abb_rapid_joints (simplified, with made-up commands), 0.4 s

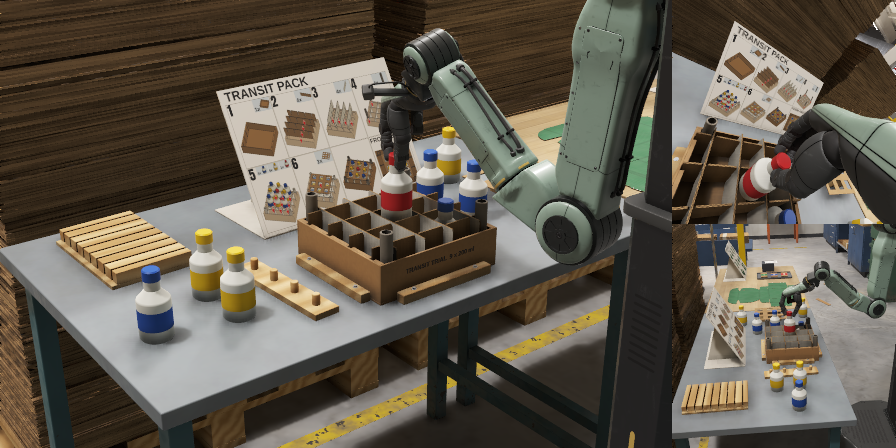R joints -14 0 133 -25 -95 27, 528 35 203, 12 -5 -99, 91 -39 13, 20, tips 20 35 148, 31 75 150, 8 74 150, -13 52 68. Torso joints 702. Base. Camera -815 994 780, 78 -48 -39, -53 -85 -2
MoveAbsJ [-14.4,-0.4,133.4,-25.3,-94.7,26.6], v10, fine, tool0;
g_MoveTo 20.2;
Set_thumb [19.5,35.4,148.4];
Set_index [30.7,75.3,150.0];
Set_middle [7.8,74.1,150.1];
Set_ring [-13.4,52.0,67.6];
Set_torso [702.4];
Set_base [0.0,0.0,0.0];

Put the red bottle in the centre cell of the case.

MoveAbsJ [-14.5,-4.5,128.4,-25.3,-86.5,30.6], v150, fine, tool0;
g_MoveTo 5.8;
Set_thumb [20.1,53.4,142.6];
Set_index [29.4,67.3,147.7];
Set_middle [7.9,64.9,146.6];
Set_ring [-13.4,51.8,67.9];
